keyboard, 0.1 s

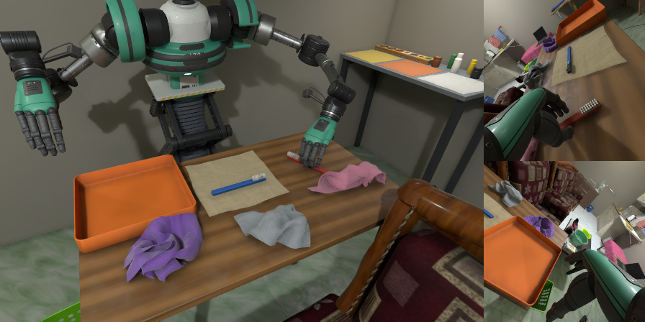R -436 349 610, 0 100 0, 46 0 -89, 96, tips 15 -12 123, 21 106 124, 4 106 125, -13 107 122, -28 104 102. L 214 514 764, -1 100 1, 66 0 75, 27, tips 15 -26 124, 21 -68 125, 4 -68 125, -12 -69 122, -28 -70 109. Base. Camera 541, 0 56 83, 100 -1 0

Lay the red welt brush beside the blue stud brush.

L> f1
